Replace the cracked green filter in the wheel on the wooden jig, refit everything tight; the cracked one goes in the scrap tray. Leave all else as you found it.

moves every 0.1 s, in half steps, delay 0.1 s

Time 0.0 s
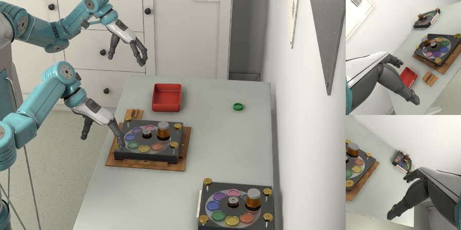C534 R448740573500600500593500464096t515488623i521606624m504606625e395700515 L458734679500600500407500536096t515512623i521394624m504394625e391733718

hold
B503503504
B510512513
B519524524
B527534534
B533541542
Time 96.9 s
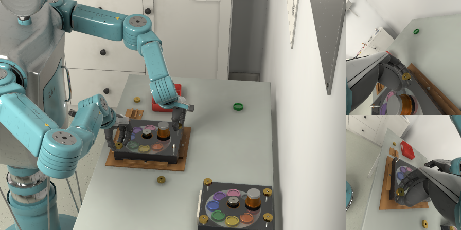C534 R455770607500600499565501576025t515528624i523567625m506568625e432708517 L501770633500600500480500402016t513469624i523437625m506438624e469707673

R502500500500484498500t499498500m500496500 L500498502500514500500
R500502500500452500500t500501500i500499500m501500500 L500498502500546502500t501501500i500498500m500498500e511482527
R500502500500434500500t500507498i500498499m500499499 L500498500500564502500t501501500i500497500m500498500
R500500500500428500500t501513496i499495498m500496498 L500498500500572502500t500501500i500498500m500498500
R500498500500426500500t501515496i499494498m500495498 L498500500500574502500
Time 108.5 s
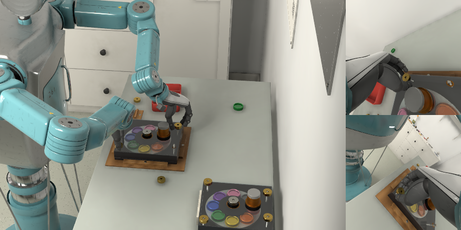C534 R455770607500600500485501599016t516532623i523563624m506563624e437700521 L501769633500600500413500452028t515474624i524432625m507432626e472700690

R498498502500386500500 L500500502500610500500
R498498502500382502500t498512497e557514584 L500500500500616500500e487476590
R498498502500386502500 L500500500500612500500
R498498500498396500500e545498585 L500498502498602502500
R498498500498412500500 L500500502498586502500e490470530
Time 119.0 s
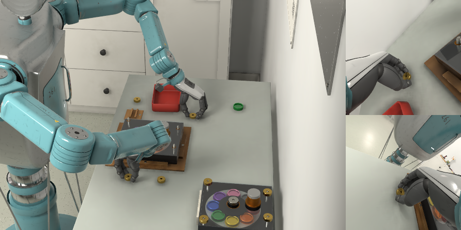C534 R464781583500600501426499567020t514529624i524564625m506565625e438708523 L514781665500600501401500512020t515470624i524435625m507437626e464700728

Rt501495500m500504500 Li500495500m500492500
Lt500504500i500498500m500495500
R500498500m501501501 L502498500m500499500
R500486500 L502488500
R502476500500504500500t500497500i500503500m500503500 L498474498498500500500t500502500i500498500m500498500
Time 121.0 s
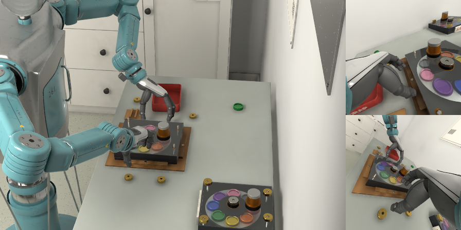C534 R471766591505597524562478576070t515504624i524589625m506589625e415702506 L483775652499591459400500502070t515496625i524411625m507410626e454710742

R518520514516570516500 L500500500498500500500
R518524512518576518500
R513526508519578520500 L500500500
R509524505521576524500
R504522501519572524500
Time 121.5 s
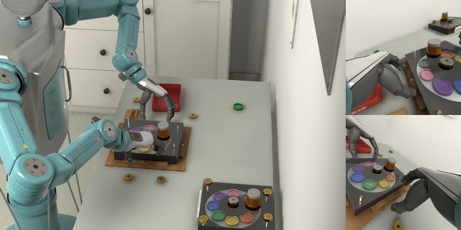C534 R475771595507594533596485522070t515504624i524589625m506589625e414721509 L483775652499591458400500502070t515496625i524411625m507410626e453710742

R502518502515558520500e519534526
R502514504510540515500 L500500498
R503508510505520507500 L499500490
R502504516 L498500484
R502500518 L498500482
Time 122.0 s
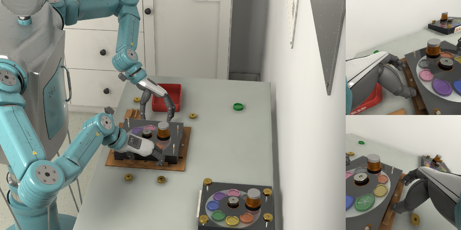C534 R476775596510591541597500477070t515504624i524589625m506589625e418729515 L483775651499591458400500502070t515496625i524411625m507410626e454710741

R502500516 L498500484
R502500514 L498500486
R500500516 L496500486
Rt504499501 L496502486t505500500i502500500
Rt506499501i502501500 L497502488t507500500i503500500
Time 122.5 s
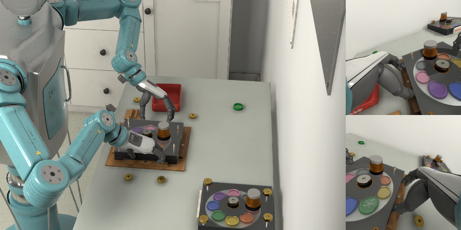C534 R477775599510591540597500476070t511505624i522589625m506589625e420731517 L483775648499591459400500501070t511496624i522411625m507410626e456711739

Rt507499501i503501500
Rt508499500 Lt509500501
Rt509499500i504501500 Lt510500501i504501500
R500496512t510499500 L497496490t511500501
R500488512i505501500 L497488488t512500501i505501501
R500472512t511499501i505500501 L497472488i505501500e507480495
R500456512t512499501 L497458488t513500500
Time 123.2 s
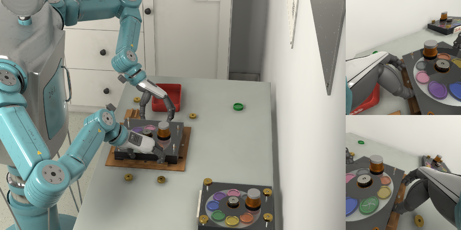C534 R477775599510591539597500476070t511505624i522589625m506589625e421731517 L483774648499591459400500501070t511496624i523411625m507410626e456710739

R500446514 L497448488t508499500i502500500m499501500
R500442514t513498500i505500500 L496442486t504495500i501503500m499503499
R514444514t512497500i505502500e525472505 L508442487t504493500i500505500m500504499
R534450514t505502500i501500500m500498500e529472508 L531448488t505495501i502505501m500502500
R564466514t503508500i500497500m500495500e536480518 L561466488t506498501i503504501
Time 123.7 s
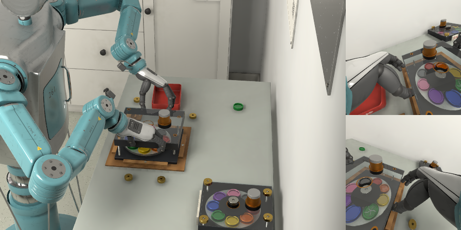C534 R478762598510591540597500476069t513505625i524589626m506589625e424725516 L484762648499591459400500501067t509493624i521409625m506413625e456703740

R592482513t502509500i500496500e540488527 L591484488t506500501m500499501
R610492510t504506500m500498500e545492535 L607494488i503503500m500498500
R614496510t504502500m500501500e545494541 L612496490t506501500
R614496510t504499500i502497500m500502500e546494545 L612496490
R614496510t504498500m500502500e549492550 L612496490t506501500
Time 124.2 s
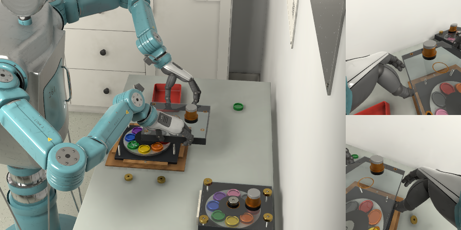C534 R501758599509591540597501476063t511510624i521590625m506585625e434722523 L507758648499591459400499501067t509493624i521410625m506412625e459698736

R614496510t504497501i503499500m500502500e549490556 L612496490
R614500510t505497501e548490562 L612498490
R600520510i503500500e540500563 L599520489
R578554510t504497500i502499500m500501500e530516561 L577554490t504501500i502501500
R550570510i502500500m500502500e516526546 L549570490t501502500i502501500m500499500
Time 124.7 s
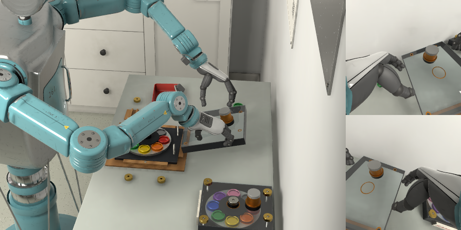C534 R527759599509591540597501476066t514507625i521589625m506588625e445720538 L533759648499591458400499501068t513494624i521410625m506412625e466698723

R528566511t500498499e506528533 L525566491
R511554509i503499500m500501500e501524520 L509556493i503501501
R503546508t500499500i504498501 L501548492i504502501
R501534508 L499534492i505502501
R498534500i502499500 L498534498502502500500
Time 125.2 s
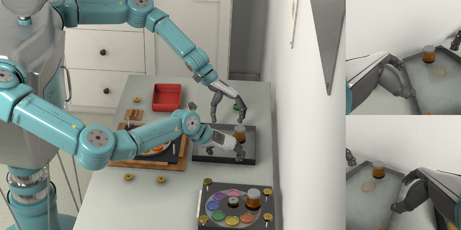C534 R537775600510591541597500476070t516504624i523590625m506589625e447725546 L543775647499591458400500502071t514497624i523411625m506411625e469707715

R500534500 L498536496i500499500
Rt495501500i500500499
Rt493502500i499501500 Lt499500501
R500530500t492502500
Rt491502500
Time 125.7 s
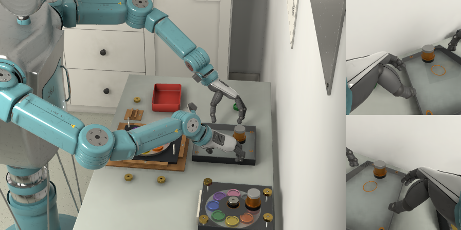C534 R537775601508590543597502477071t520503624i524589625m506589625e448726546 L542775648497590457400498503069t516495624i524410626m506411625e469707715

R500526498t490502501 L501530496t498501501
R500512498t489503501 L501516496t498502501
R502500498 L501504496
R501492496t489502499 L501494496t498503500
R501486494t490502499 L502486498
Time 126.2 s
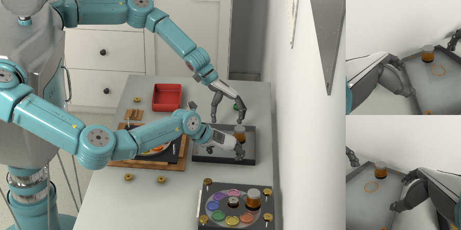C534 R537775601508591542597502477070t515505625i524590625m506590625e448725546 L542775647497591458400498503070t515495625i524410626m506411625e469707715

R499478496 L502478502
R496472497498496496500t502499500 L500478500499504496500t501500500i500502500m500504500
R482466488493488495500t506498500 L496480499501516492500t501494500i500508500m500510500e497484510
R463462478489480493500t507498500 L489482495504532485500t501491500i500511500m500512500e496484515
R441460465485472492500 L483484494505546479500i500511500m500512500e494492519
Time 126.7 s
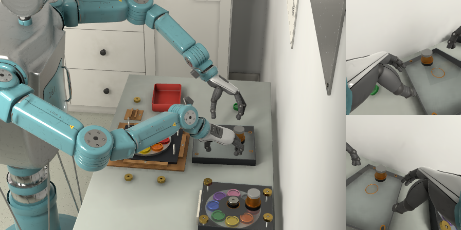C534 R534768599509592539598498482070t512505624i524590625m506590625e447723542 L542770647499591459401503510062t515494625i524416626m506417625e468704717

R426464457483464490500 L479484493505556475500t500492500i500511500m500505500
R419470452481460492500 L475486491505560475500t500492500i500505500m500505500
R415476450481460494500e442468423 L470486490507560475500t500491500i500504500e485544524
R411480447481460494500e434464426 L464486488507564475500t500498499i500503499m500504499
R402484442481456494500 L456484485507570475500t500499500i500501500m500501500
